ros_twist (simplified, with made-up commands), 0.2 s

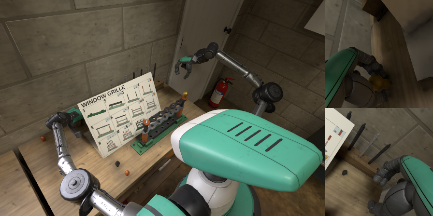R 522 -385 274, 2 2 -100, 100 1 2, 35, tips 15 22 124, 24 72 125, 6 72 125, -10 40 66, -21 39 59. L 762 135 18, 35 -1 -94, -25 96 -10, 23, tips 15 -27 124, 24 -64 126, 7 -66 126, -10 -40 66, -21 -39 59. Base. Camera 98 321 815, 41 -57 -71, -71 -69 15

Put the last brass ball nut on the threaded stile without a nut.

right_twist: {linear: {x: 0.000, y: 0.000, z: 0.000}, angular: {x: 0.00, y: 0.00, z: 0.00}}
right_gripper: {position: 0.035}
right_thumb: {thumb_x: 0.000, thumb_y: 0.000, thumb_z: 0.000}
right_index: {index_x: 0.000, index_y: 0.000, index_z: 0.000}
right_middle: {middle_x: 0.000, middle_y: 0.000, middle_z: 0.000}
right_ring: {ring_x: 0.000, ring_y: 0.000, ring_z: 0.000}
right_little: {little_x: 0.000, little_y: 0.000, little_z: 0.000}
left_twist: {linear: {x: 0.000, y: 0.000, z: 0.000}, angular: {x: 0.00, y: 0.00, z: 0.00}}
left_gripper: {position: 0.015}
left_thumb: {thumb_x: 0.000, thumb_y: -0.017, thumb_z: 0.000}
left_index: {index_x: 0.000, index_y: 0.019, index_z: 0.000}
left_middle: {middle_x: 0.000, middle_y: 0.019, middle_z: 0.000}
left_ring: {ring_x: 0.000, ring_y: 0.000, ring_z: 0.000}
left_little: {little_x: 0.000, little_y: 0.000, little_z: 0.000}
cmd_vel: {linear: {x: 0.000, y: 0.000}, angular: {z: 0.00}}
